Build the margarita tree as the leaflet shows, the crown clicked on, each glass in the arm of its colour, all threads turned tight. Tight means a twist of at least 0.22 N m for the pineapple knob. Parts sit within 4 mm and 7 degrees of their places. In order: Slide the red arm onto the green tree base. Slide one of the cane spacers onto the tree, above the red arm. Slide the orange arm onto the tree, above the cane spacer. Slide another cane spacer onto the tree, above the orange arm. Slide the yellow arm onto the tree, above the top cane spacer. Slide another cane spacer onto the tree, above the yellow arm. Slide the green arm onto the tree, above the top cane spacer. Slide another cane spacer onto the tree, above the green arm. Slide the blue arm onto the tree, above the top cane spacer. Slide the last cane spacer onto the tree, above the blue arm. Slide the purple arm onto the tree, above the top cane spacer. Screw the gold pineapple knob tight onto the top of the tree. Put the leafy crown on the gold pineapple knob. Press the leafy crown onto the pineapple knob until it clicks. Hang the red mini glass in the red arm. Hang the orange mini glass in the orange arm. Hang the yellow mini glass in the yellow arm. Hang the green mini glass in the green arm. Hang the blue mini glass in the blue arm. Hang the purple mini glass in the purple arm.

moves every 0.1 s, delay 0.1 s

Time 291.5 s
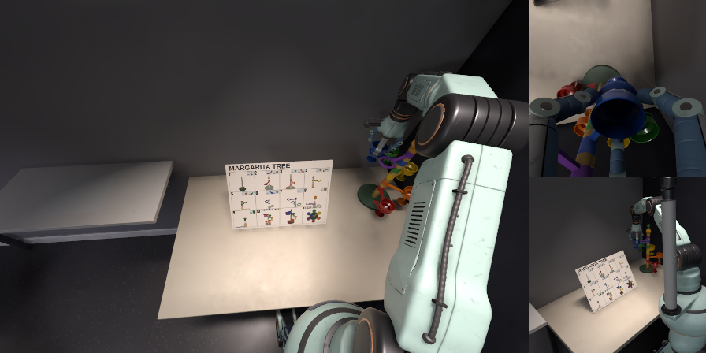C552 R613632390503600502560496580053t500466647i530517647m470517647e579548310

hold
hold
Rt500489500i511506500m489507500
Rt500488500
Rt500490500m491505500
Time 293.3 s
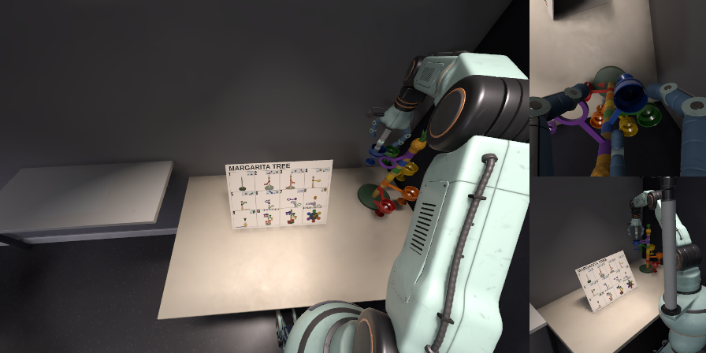C552 R606616381503600501568497573077t500453647i540523647m460523647e574534300

R510492450500517501500
R522501447499517501500
R529508448499516501500
R531514453499513501500
R531517458499510501500
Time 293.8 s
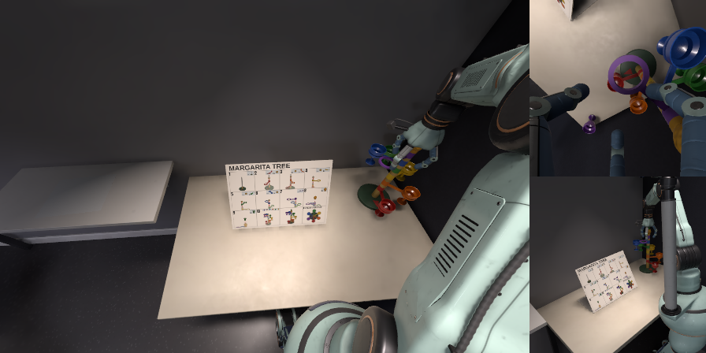C552 R618617354502600501586498550077t500453647i540523647m460523647e575522285

R532522459499509500500
R534527457499508500500
R534530457499507500500
R534531459499507500500
R534533460500507500500
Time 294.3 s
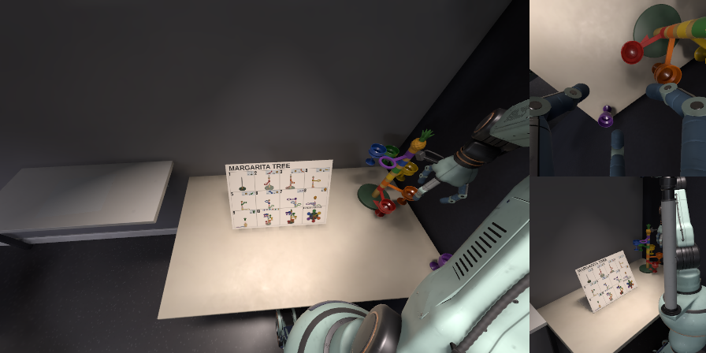C552 R638634329500600500593500535077t500453647i540523647m460523647e584522280

R533535462500506500500
R533537461500506500500
R532538461500506500500
R532539462499505500500
R531539463499505499500
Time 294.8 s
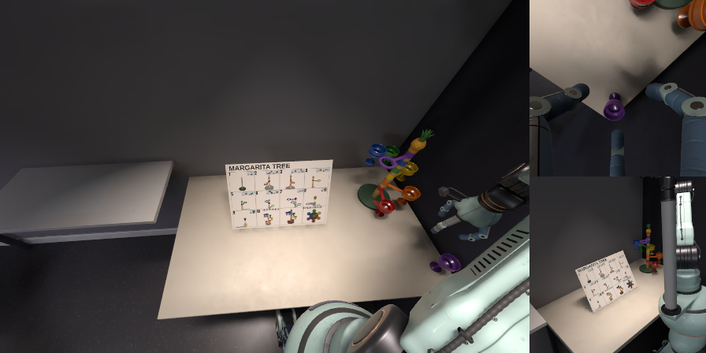C552 R654652311499600500596501526077t500453647i540523647m460523647e600530278

R529538465500504499500
R526534468500503500500
R520526476500503500500
R513517484
R506509492
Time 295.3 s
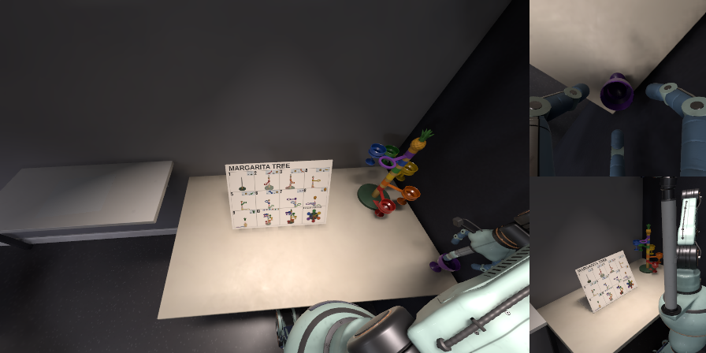C552 R667668296499600500598501521077t500453647i540523647m460523647e614540275

hold
hold
hold
R500507500
R500515500
R500520500500501499500
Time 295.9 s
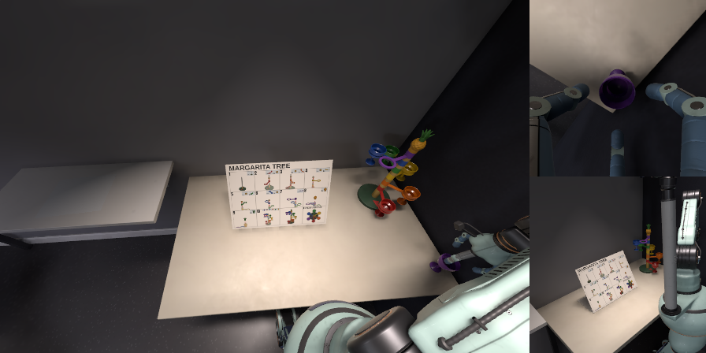C552 R668672296500600500598500521077t500453647i540523647m460523647e616542276

R500521500
R500520500
R500517500
R500510500
hold
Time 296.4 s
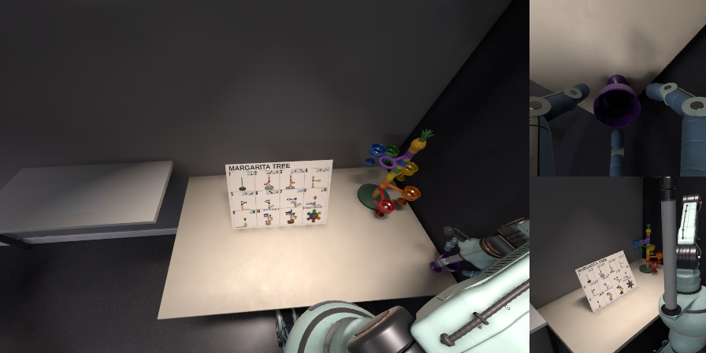C552 R667681296500600500598500520077t500453647i540523647m460523647e620548278

hold
hold
Rt500513500i489494500m511494500
hold
hold
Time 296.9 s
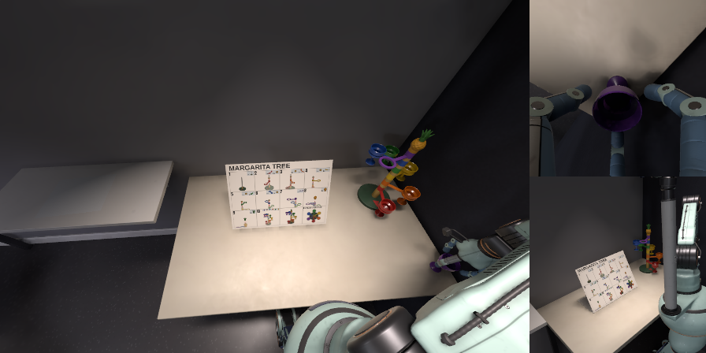C552 R667681296500600500598500520060t500463647i533519647m467519647e620548278

hold
Ri498498500
Rt500502500i496498500m504498500
Rt500503499i495497499m505497499
Ri494497498m506496498
Rt500504499i493496498m507496498
Ri493496497
Rt500505499i492496497m508497498
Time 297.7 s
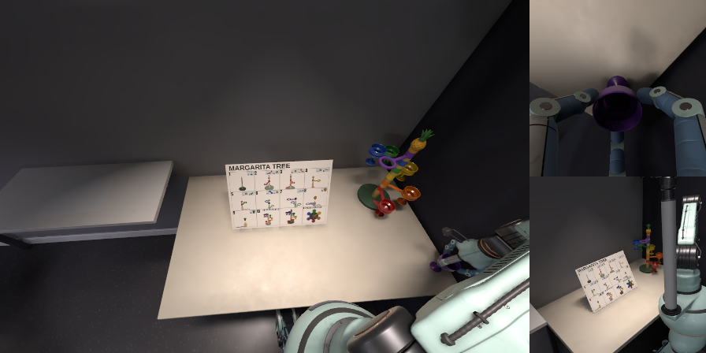C552 R668681296500600500598500520053t500465647i530517647m470517647e620548278

hold
R500499500
R500491500
R499482500
R496472503
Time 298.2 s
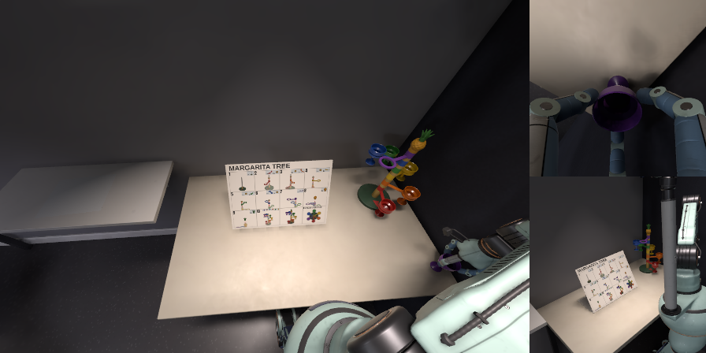C552 R667679296501600500598499520053t500466647i530517646m470517647e618545277

R492465508
R484460516
R478457522500501501500
R475457527500502501500
R474457529
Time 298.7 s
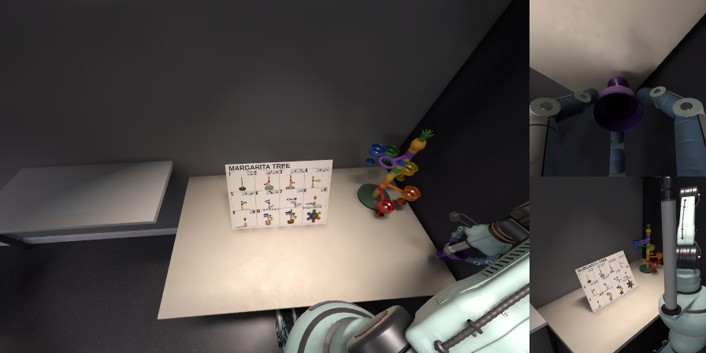C552 R660658303500600500598500519053t500466647i530517646m470517647e604531277

R473458530500501500500
R474458530500502501500
R475458531
R475459532500501501500
R475459534500501500500
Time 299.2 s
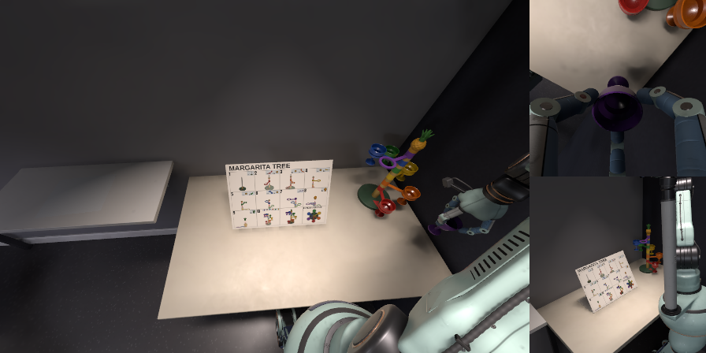C552 R645635319500600500599500516053t500466647i530517646m470517647e587522276

R475459533500502500500
R474459534
R474462535500501501500
R474464536500501501500
R473465538
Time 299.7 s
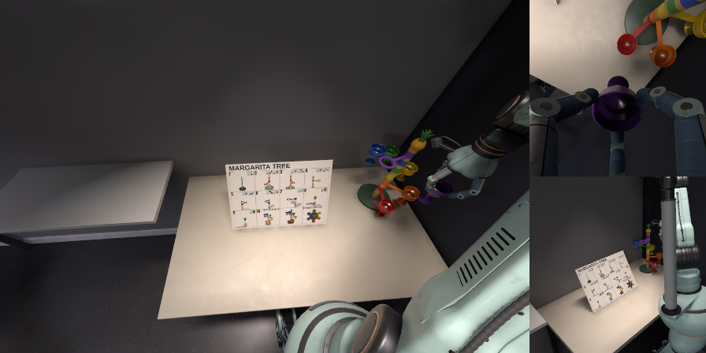C552 R629611340500600500599500513053t500466647i530517646m470517647e577518277

R471470539500501500500
R470476541500502500500
R471486541
R474496537501501501500
R480503529
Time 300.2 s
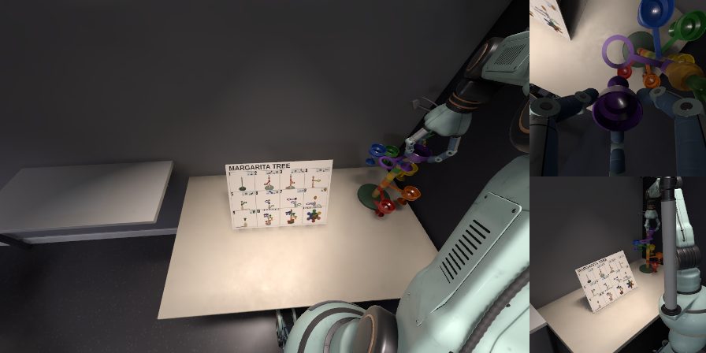C552 R615601359500600499599500511053t500466647i530517646m470517647e573522285

R487506519
R494504509
R498501503
hold
hold
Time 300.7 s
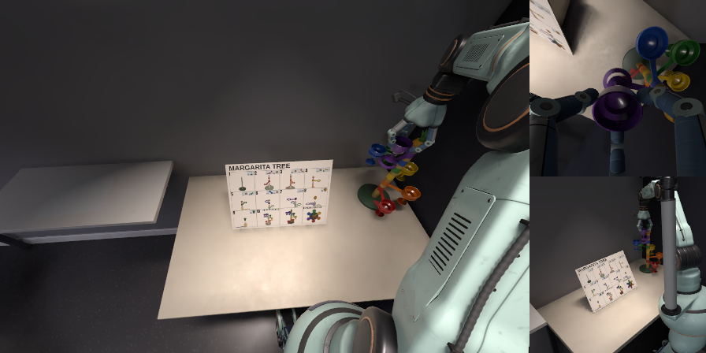C552 R609602366500600500599500511053t500466647i530517646m470517647e573524289

hold
hold
R501500499
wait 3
R499502500500501500500
R499505500
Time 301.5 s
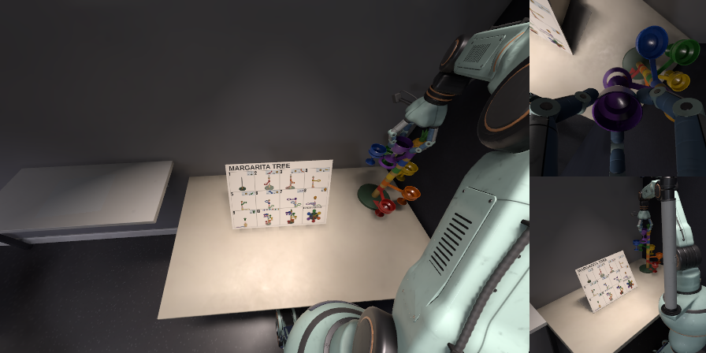C552 R610602366500600500599500510053t500466647i530517646m470517647e573524288

R499507500
R500509500
R500511500
R500514500
R500517500
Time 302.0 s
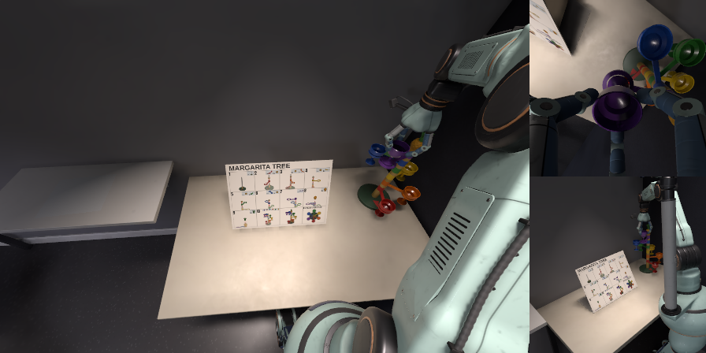C552 R609608366500600500599500510053t500466647i530517646m470517647e573525289

R500520500
R500522500
R500521500
R500517499
R500513499
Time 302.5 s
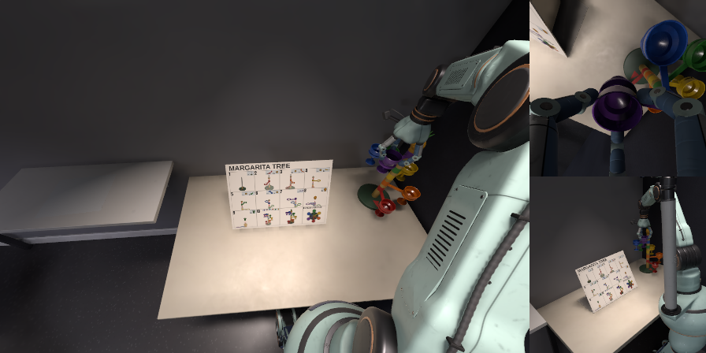C552 R609619365500600500599500510053t500466647i530517646m470517647e574527292

R500507500
R500503500
hold
hold
Rt500489500i510505500m490506500
Rt500475498i517510499m483510499
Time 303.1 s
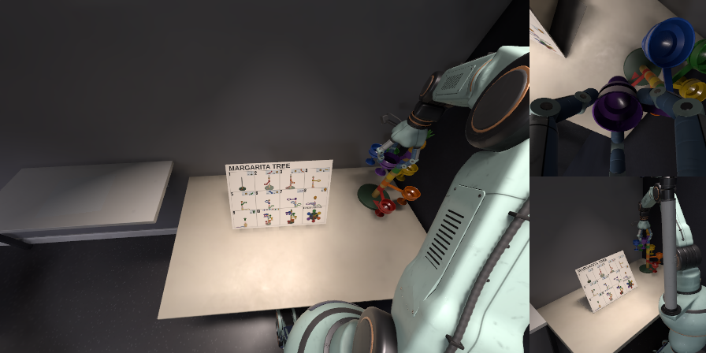C552 R609621365500600500599500510062t500460647i534519646m467519647e574527292

Rt500473498i518511500m482510500
Rt500491500i509505500m491505500
Rt500506501i499500500m501499500
Rt500511501i495497500m505497500
Rt500508500i495497500
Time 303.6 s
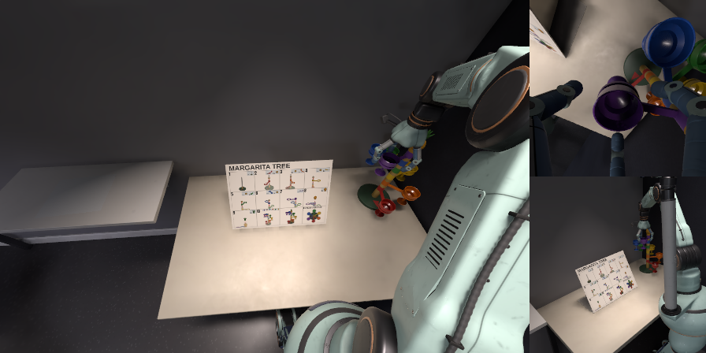C552 R609621365500600500599500510085t500449646i544525646m457525647e574527292

Rt500504500
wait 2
Rm501500500
hold
R500499500
R500492500
R500485499
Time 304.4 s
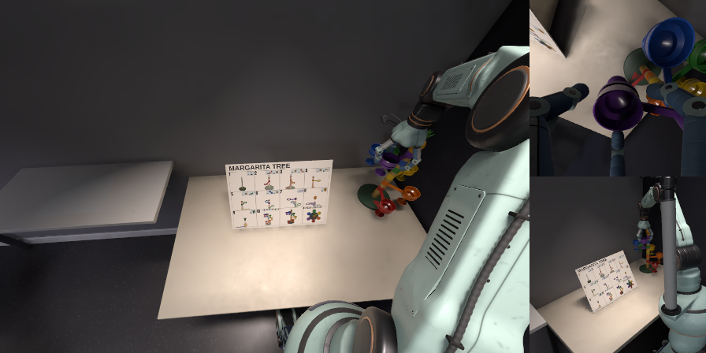C552 R609618365500600500599500510078t500453646i541523646m459524647e574527292

R501482495
R503481489
R505483476
R507487463
R509491452
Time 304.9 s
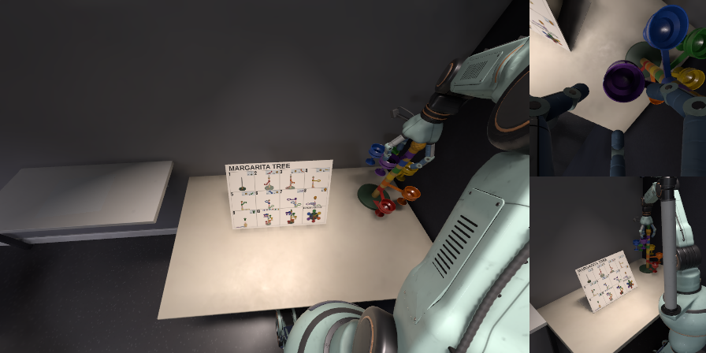C552 R612610355500600500599500510078t500453646i541523646m459524647e572520283

R510495447499500500500
R510499446
R510501446
R510502449
R509503455
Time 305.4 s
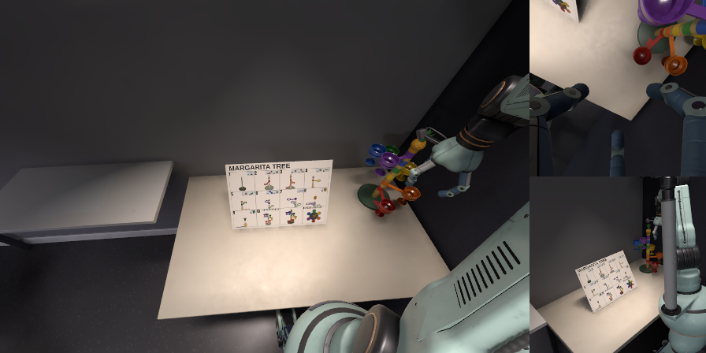C552 R618610327500600501599500510078t500453646i541523646m459524647e567511266

R506503467
R504502478
R502501489
hold
hold
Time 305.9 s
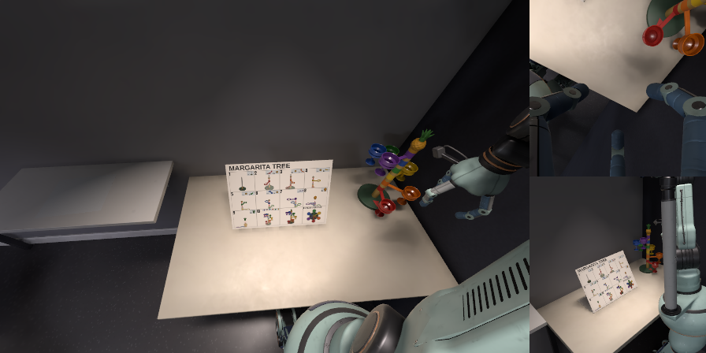C552 R620611316500600500599500510078t500453646i541523646m459524647e565509261

hold
hold
hold
hold
hold
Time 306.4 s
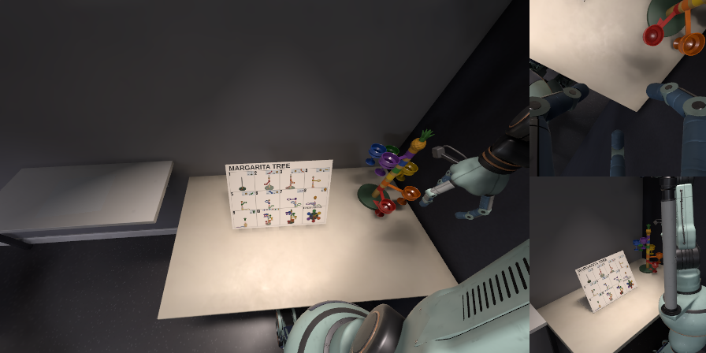C552 R620611316500600500599500510078t500453646i541523646m459524647e565510261

hold
hold
hold
hold
hold
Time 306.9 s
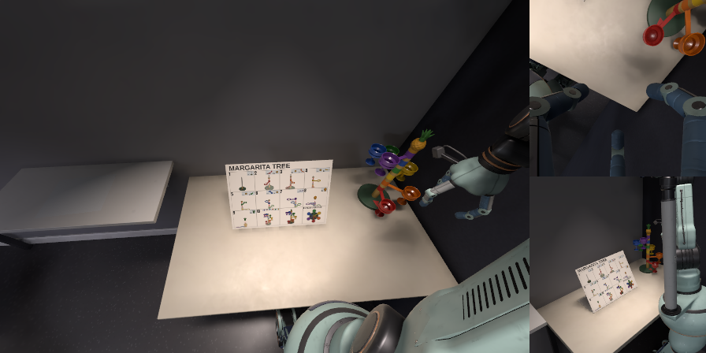C552 R620611316500600500599500510078t500453646i541523646m459524647e565510261

done
